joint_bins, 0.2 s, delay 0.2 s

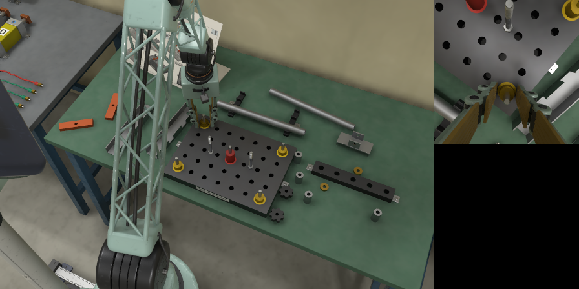R joints 5 37 120 0 23 -16, 677 -60 55, 0 0 -100, -19 98 0, 41. Torso joints 92. Base. Camera -335 -282 1368, 57 10 -82, 12 -99 -4

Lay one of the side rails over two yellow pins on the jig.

127 120 127 129 137 132 107 128 128 128 128
